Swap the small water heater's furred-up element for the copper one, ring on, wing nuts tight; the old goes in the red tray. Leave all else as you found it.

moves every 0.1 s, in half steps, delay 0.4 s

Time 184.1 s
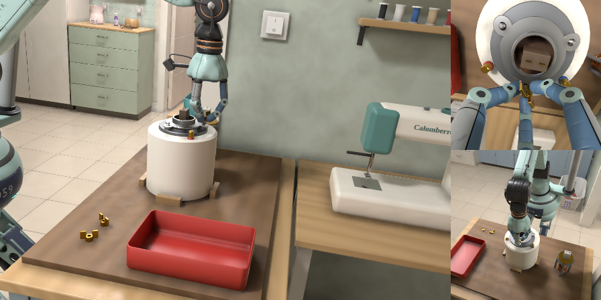C521 R492566487500600500546500589012t500487646i513507646m488506646e408485492

R464494409500512500500
R460502406500512502500
R457508403500512502500
R451520410498514500500
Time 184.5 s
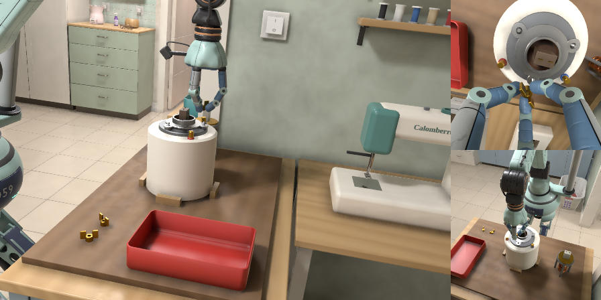C521 R490558482500600500545500589012t500487646i513507646m488507646e405482490

R444538427498514500500
R441558451498512500500t500504498i492496496m506499498
R442576476500508502500i491495496m507499497
R442584494500508502500t500505498i491495495m507498497
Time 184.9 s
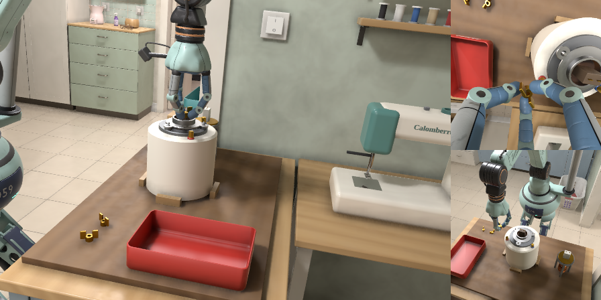C521 R481559462500600501553499585012t500487646i513507646m488507646e399479484

R442588506500508500500
R442588512500506500500
R445588511500506500500
R451586510500506500500
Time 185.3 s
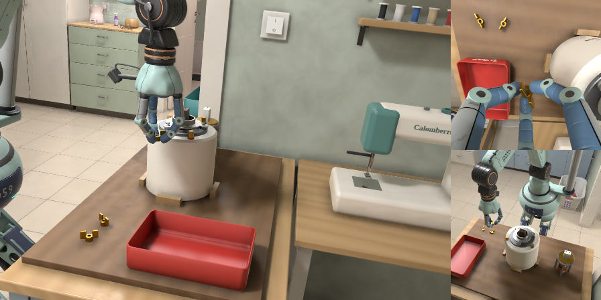C521 R468571450500600500560499580012t500487646i513507646m488507646e394477481

R459584510
R472578506500502500500
R487570503
R496554501
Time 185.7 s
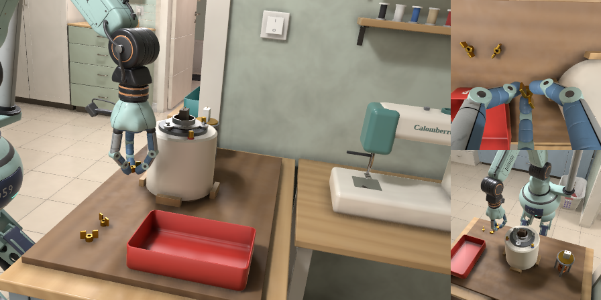C521 R456590452500600501565499576011t500487646i513507646m488507646e393476481

R498538500t500503499i492496497m506499498
R500522500t500502499i493497497m505500498
Rm504500498
hold
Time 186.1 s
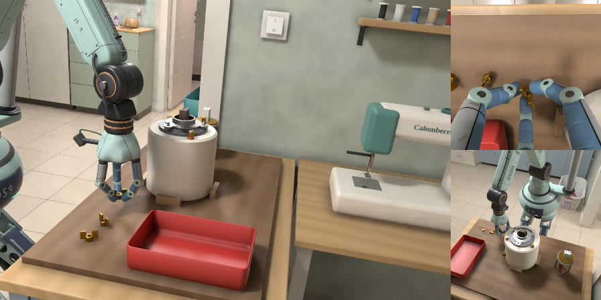C521 R450608454500600501566499575011t500487646i513507646m488507646e398480478

Ri492496496
hold
Rt500501499i496498498m502500499
Rt500500501i500500501m501500500
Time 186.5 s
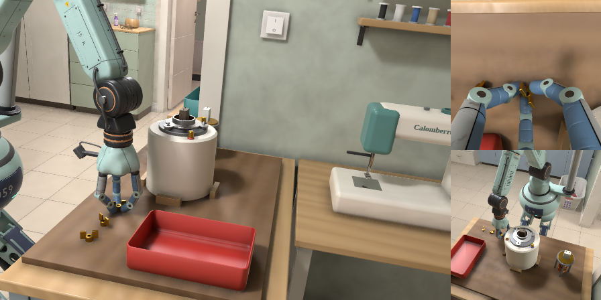C521 R449613454500600501566499575012t500487646i513507646m488507646e402483477

Rt500498500i502501500m498501500
Rt500496500i504502500m496503500
R500502500t500492500i507504500m494505500
Rt500492500i507504500m494504500
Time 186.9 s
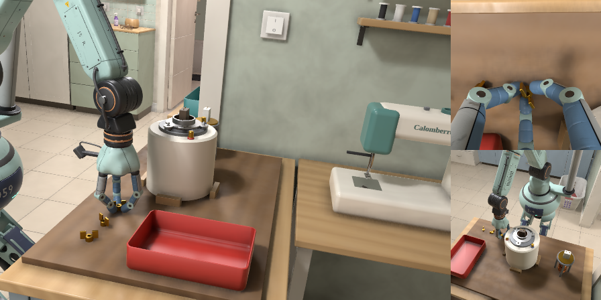C521 R449613454500600500566499575012t500487646i513507646m487507646e402483477

Ri506504500
Rt500496500i504504500
R500488500t500497501i503503501
R500464500
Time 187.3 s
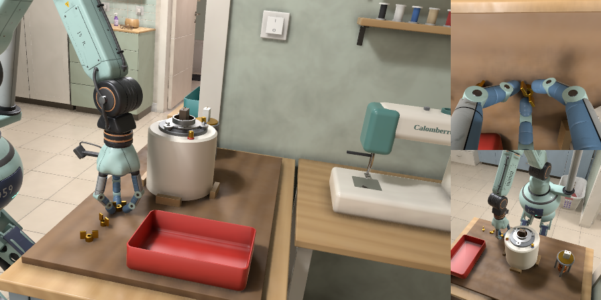C521 R450613454500600500566499575022t500482646i517509646m483510646e402483477

R502434500500494500500t500497500i502501500m498501500
R504408503500480500500t500492500i506503500m493504501
R505394505500464502500t500486500i511506500m487508501
R507390508500452502500t500486500i512507500m486508500
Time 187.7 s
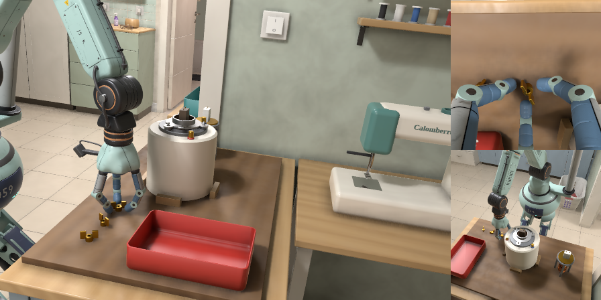C521 R450612454500600500566499575032t500476646i522513646m480511646e401482477

R509392508500446500500
R510388510500442500500
R516396520500444502500i502501500
R531404535500444502500t500499500
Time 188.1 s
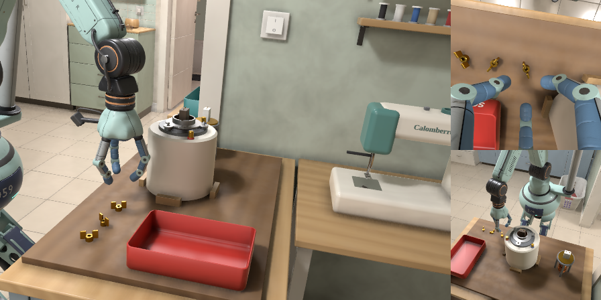C521 R450591455500600500551500586050t500466647i529517647m472516647e391475482

R548424555500448500500
R561450572500458500500
R568476584502468500500
R571492588502474500500
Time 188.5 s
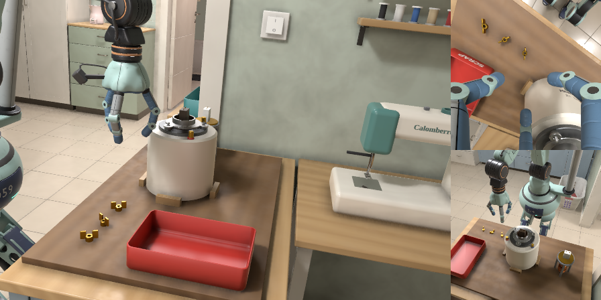C521 R453567458500600500510500599065t500459647i535521647m465520646e381469487

R568500584500478500500
R563504579500482500500
R547518559502488500500
R528538534502492498500
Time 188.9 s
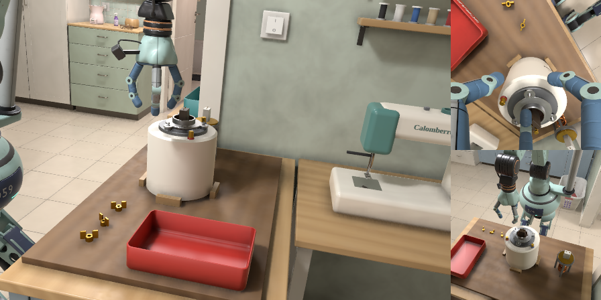C521 R466558474500600500480500598066t500459647i535521647m465520646e384470489

R511546515
R503542505
R500530500
R500514498
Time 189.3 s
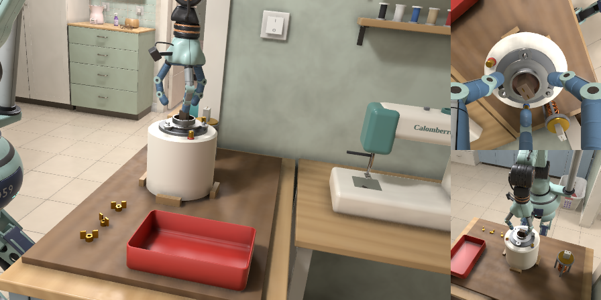C521 R479560488499600500468500595066t500459647i535521647m465520646e395476492

hold
hold
hold
Rt500511500i491494500m509495500
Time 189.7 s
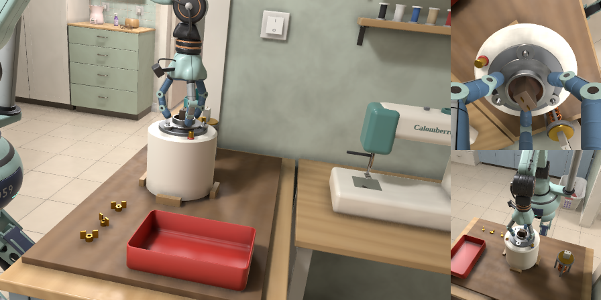C521 R480568490500600500468500595066t500459647i535521647m465520646e398478493

Rt500504499i495497499m505497499
Rt500504500i497498500m503498500
Ri499499500m504498500
Rt500504499i495498499m504498499
Rt500510498i488493497m511494497
Rt500515495i481489493m517490493
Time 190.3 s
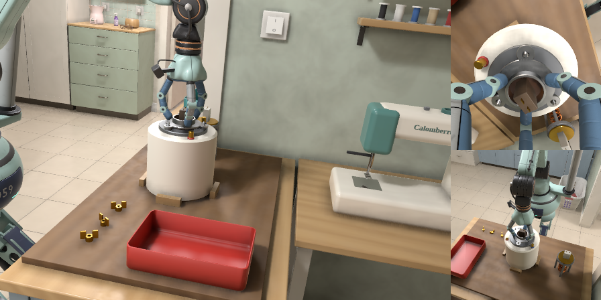C521 R480568489500600500468500595054t500465647i531518647m469518646e398478493

Rt500515495i481489492m519489492
Rm518490493
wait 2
R500480500
R500460502
R499442504
R496436509
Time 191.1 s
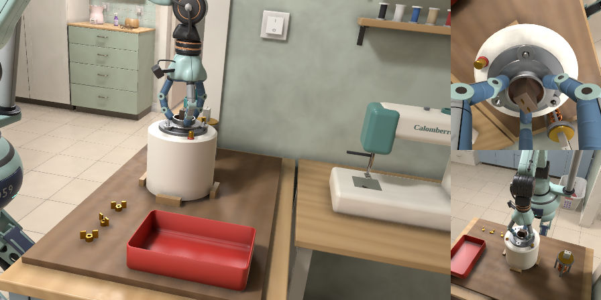C521 R480568489500600500468500595050t500467646i528517646m472516646e398478493

R483452531
R470476555
R457492577
R450500592
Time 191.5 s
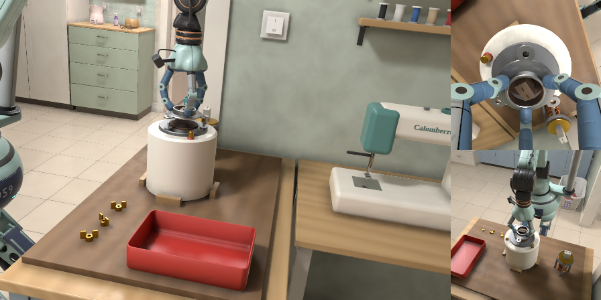C521 R480561490500600500468500595050t500467646i528517646m472516646e396476493

R447504597
R447506597
R450514594
R451526590
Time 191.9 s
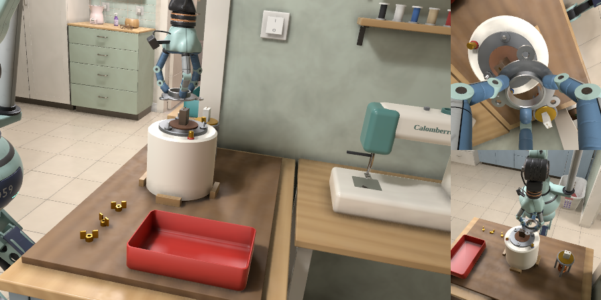C521 R474554501500600500468500595050t500467646i528517646m472516646e390473496

R461552568
R475576544502498500500
R487592524
R496598509
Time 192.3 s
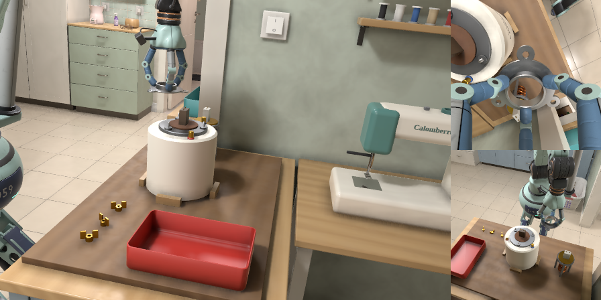C521 R463556522500600499468501595050t500467646i528517646m472516646e383470499

R500598500
R498600498
R498598500
R498594500
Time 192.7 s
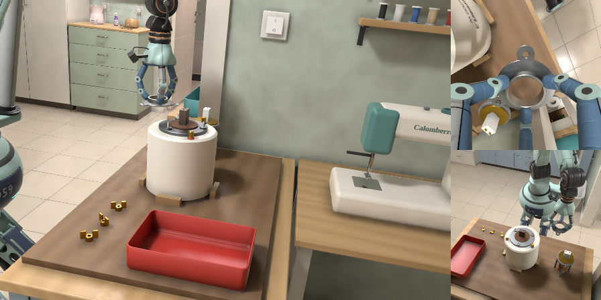C521 R457572533500600500467500594049t500467646i528517646m472516646e386471503

R498588500
R500578500
R498556500
R498534500
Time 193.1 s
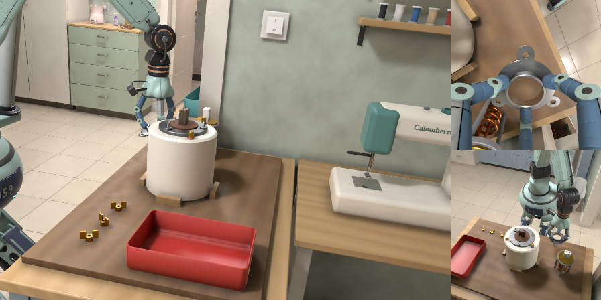C521 R457594534500600500467500595049t500467646i528517646m472516646e396477506

R500514500
hold
hold
R500500500
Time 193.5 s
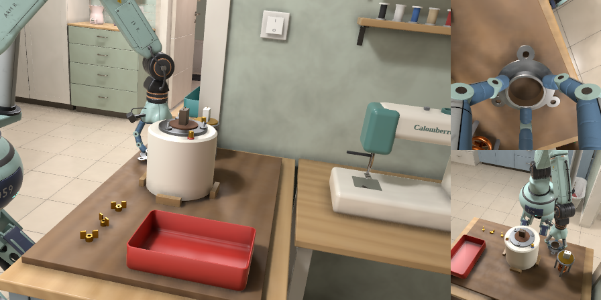C521 R457611534500600500467500595049t500467646i528517646m472516646e405483510

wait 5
Rm519491493
hold
Rt500513496i483490493m518492494
Rt500506499i491495498m509496498
Rt500499500i499500500m499500500
Rt500497500i502501500m498501500
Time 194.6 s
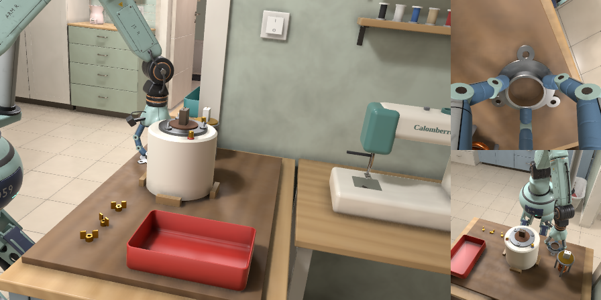C521 R457612534500600500467500595049t500467646i528517646m472516646e406484510

Rt500496500i503502500m496502500
Rt500494500i505503500m495503500
Ri506503500m495503500
Ri506503500
Ri505503500
R500486500m499500501
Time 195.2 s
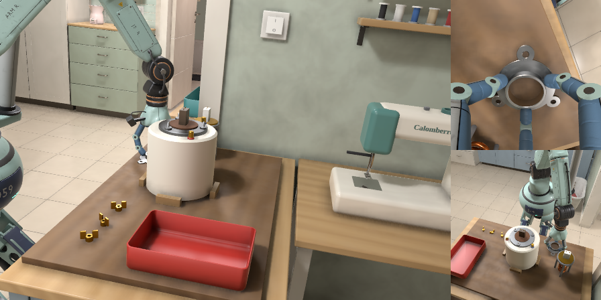C521 R457612534500600500467500595056t500464646i531518646m469518646e406484510

R500466500i503501501
R503438496500504500500i499499501
R505414495500512500500i499500500m501499500
R506398491500522500500t500504501i490495500m505497500
